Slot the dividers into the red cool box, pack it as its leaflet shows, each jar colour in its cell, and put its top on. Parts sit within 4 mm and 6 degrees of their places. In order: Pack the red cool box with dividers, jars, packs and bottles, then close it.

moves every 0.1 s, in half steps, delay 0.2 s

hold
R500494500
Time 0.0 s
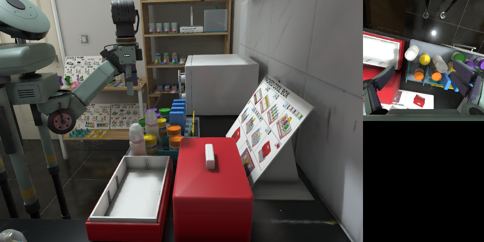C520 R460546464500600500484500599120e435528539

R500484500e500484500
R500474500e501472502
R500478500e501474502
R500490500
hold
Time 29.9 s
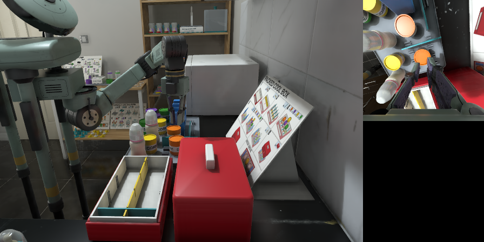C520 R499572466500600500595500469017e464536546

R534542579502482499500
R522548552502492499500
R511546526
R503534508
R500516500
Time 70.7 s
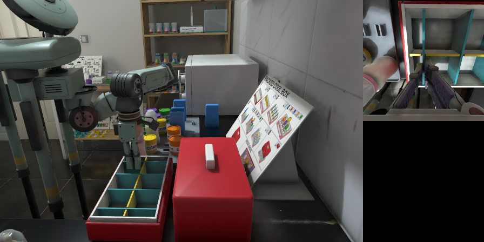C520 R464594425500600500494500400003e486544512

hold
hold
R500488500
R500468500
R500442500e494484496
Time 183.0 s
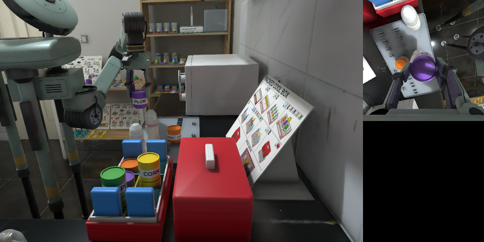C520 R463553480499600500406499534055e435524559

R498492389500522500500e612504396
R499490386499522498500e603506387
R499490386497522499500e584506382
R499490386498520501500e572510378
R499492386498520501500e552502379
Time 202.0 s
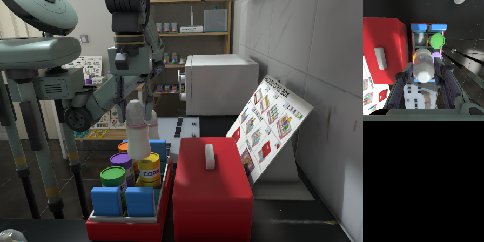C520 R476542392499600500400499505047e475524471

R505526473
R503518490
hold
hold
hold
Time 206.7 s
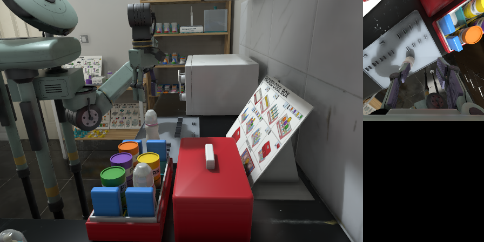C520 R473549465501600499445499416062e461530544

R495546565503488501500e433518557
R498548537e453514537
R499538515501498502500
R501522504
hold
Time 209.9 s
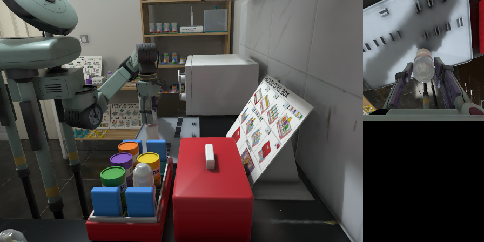C520 R472578487500600500461500408047e440542567

R504426463500490500500
R507428445500480500500e518436447
R509438427502468499500e543446435
R511448414500458500500e565464425
R512458405500450500500e566470420
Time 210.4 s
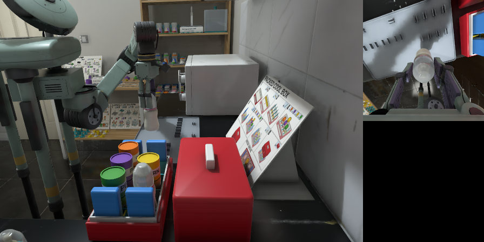C520 R473559479500600500469500405047e443529558

R512466405499446498500e568480415
R513474407499444498500e571494417
R512480411497442499500e568504415
R512482411498442501500e561506414
R511484409500444500500e553504408
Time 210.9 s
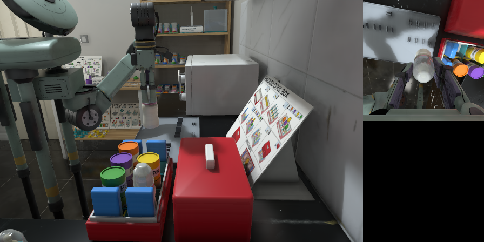C520 R476548454500600501515501401047e461521536

R511484403499442498500e547504397
R512484399499444498500e540506393
R512488405497456499500e528506402
R511494416499466498500e517504414
R508506442499480498500e510506444
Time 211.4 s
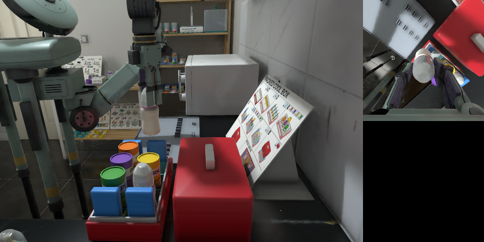C520 R479543428500600500563501422047e475522509

R504514469498492501500e507506477
R502510489
hold
R500500500
hold
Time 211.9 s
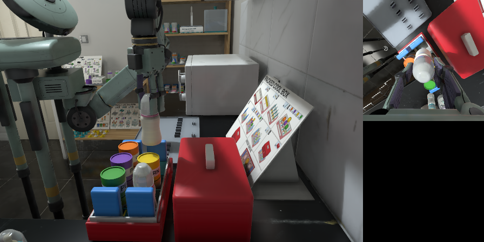C520 R481544415499600500576500434047e477523495

R501502502
R501516502
R503532501
R503544501
R501548502
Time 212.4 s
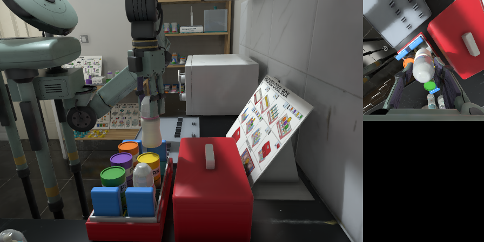C520 R481547415500600500575500434047e478524496

R500550500
R500552500
R500552500e514526510
R500550500e514526510
R500552500e513524508
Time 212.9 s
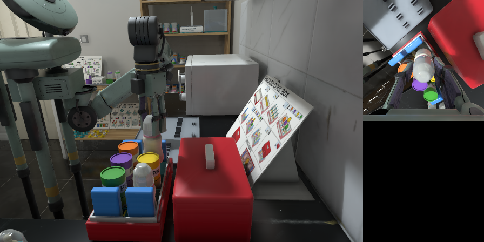C520 R481561415500600500575500434047e481529500

R498550501e511522509
R500542500
R500530500
R500520500
R500514500
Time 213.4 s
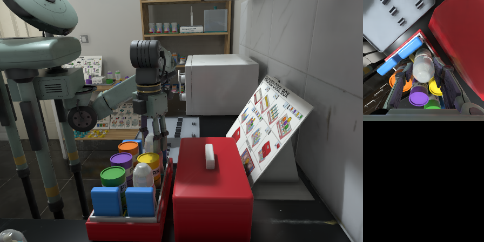C520 R481574415499600500575500434047e484535502

R500508500
hold
hold
R500502500500500500511
hold
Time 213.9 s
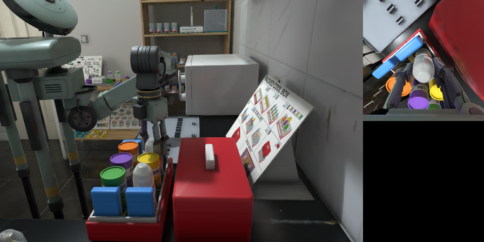C520 R481576415500600500575500434047e485537503

hold
hold
hold
hold
R500490500
R500470500
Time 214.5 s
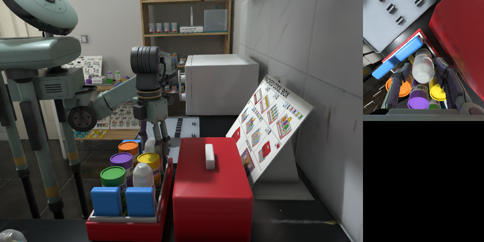C520 R481577415500600500575500434058e485537503

R502446499
R502426499
R511426494500510500500e490478478
R525438487497526499500e499494471
R536456481496542499497
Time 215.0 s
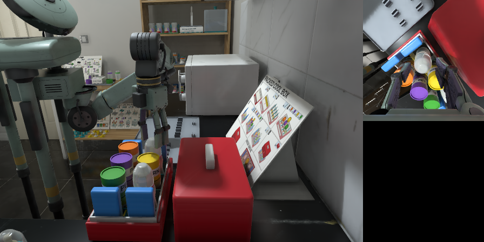C520 R481568415499600500575500434058e482532501

R536472481496552499500
R532482483495556498495
R530488483494558496500
R528492484494558496500
R526492485494558496497
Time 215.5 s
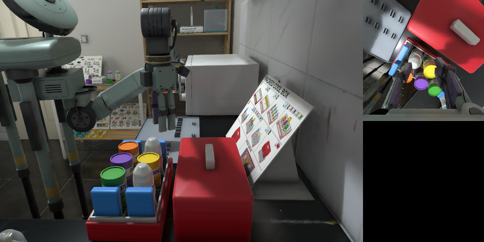C520 R490554411499600496545497411053e484533494

R527494487494558496495
R525494487494558496500
R525496487494556494500
R523496488494556494500
R523494486494556494496
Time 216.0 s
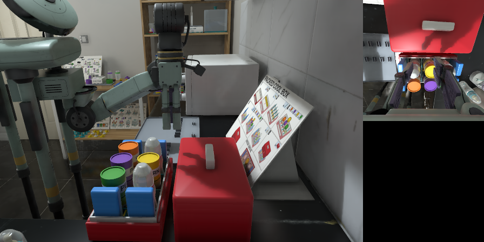C520 R497552407499600491491491401048e486537489

R525494485493558492500e497494497
R523498488493556492497e494486502
R523496488492558490500
R525498487492558490500
R527498487494558489500
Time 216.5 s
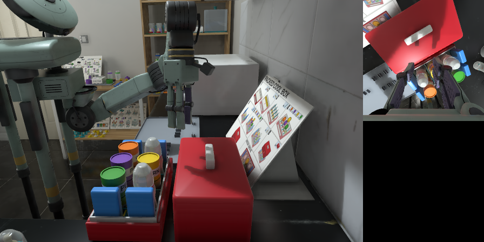C520 R503551403499599486442488420042e486538487

R527500487494556489495
R526500485494554489500
R528502484494554489496
R532504483494556487500
R534512482494552487500
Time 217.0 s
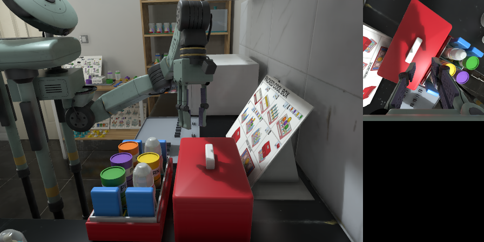C520 R511551399499598481408491462037e486540483

R536524481494546489500
R528534484496530493500
R514538493497512497500
R504528499
R500512500
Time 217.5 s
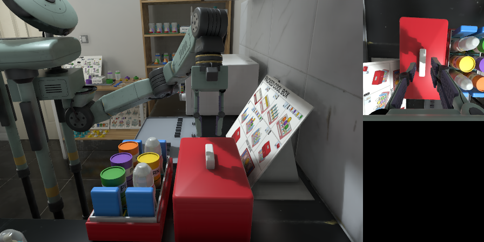C520 R519555395498597476400499504034e487544479

R500502500
hold
hold
R498516501
R496530501500502500500
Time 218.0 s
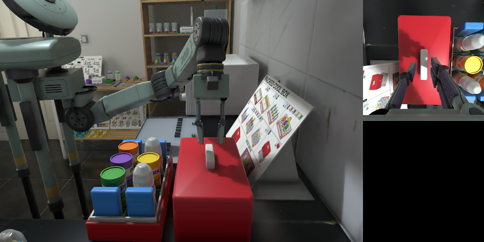C520 R520559394498597476400500505034e489546480

R499540503e506508523
R501540502
R500532500
R500522500
R500512500
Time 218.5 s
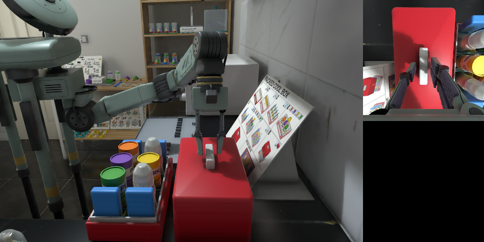C520 R519568395498597476400500506034e490549484

hold
hold
R500500500500500500475
hold
hold
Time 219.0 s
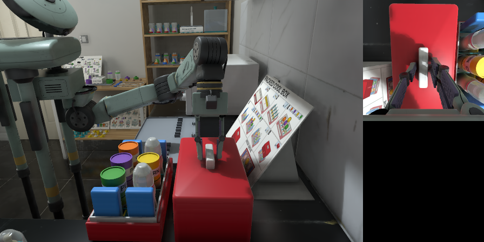C520 R519570395498597476400500506034e490550485

hold
hold
hold
hold
hold
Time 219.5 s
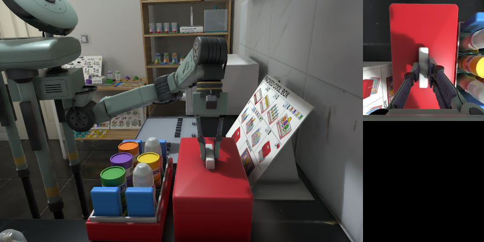C520 R519570395498597476400500506020e490550485

hold
hold
R500480500
R500456500
R498426501
R498404501
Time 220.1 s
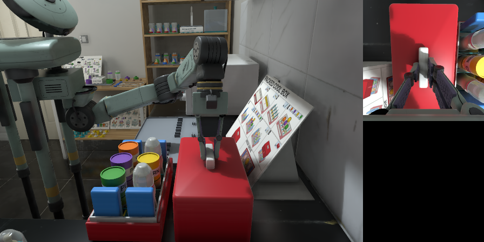C520 R520569395498597476400499506020e490550485

R498392501499500498500
R497392499
R485400501
R469410502
R442430503
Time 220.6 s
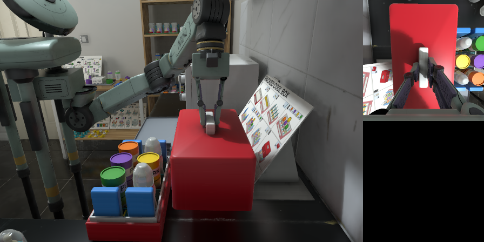C520 R519544395498597476400499507020e483535475

R419450504
R405470507
R395486508
R391494508
R393496509
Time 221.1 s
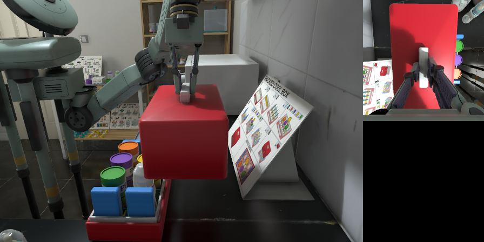C520 R502528396499597476400501506020e478526476

R401500508
R413506506
R442514503
R467518503
R488512502
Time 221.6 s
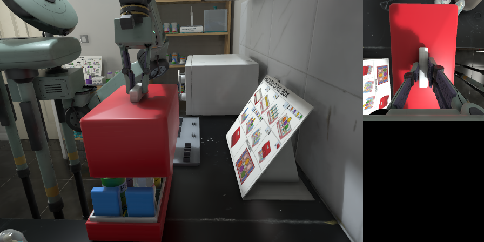C520 R475528398499597476400501506020e478525484

R496504501
hold
hold
hold
R500516500
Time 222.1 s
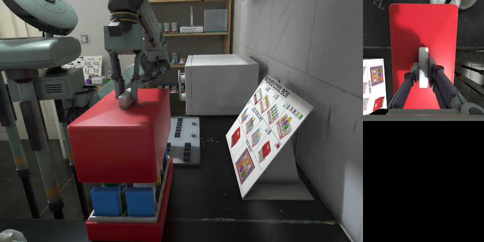C520 R471531398498597476400500506020e479526485

R500536500
R503550501
R501552502e521534512
R499554503
R500554500
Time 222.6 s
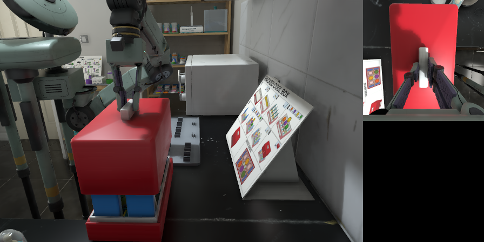C520 R471540398499597476400500506020e481529487

R500548500
R500540500
R499528503
R498518501
R500516500
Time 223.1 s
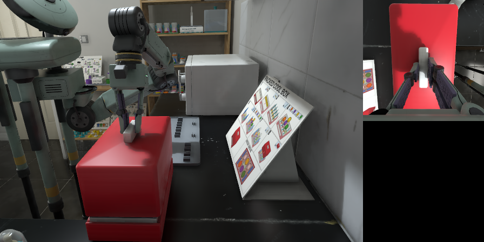C520 R471553398499597476400500506020e486537490

R500516500
hold
R500500500
hold
hold
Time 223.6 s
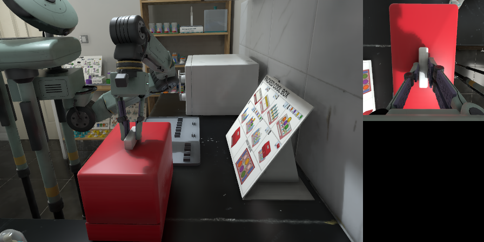C520 R471557398498597476400500506020e487540492

R500502500500500500514
hold
hold
hold
hold
hold
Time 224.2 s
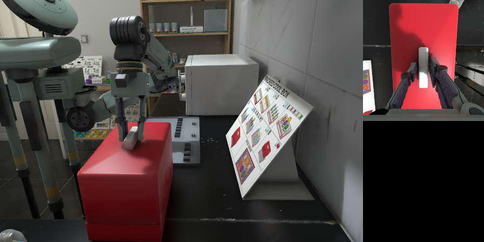C520 R471557398498597475400500506034e487540492

R499488503
R501470508
R496452518
R489438531
R479440543
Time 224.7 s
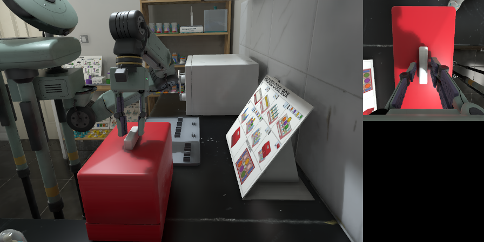C520 R471553399498597475400500506034e486538492

R466454556
R456468564e491490537
R451474566e494494538
R458480557
R468486543
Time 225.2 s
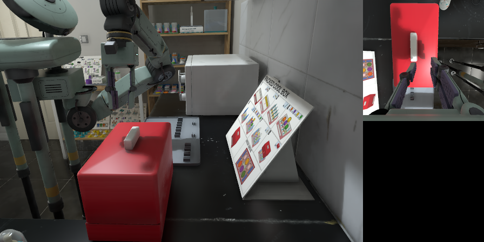C520 R463540413499597475400500506034e483532499

R481494525
hold
R499500503
hold
hold
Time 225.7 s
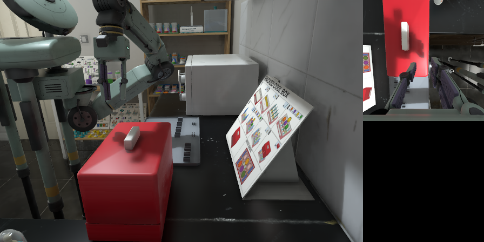C520 R457537421499597475400500506034e482531505

hold
hold
hold
hold
hold
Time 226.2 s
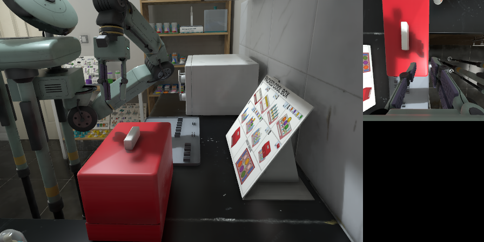C520 R457537421498597476400500506034e482531505

hold
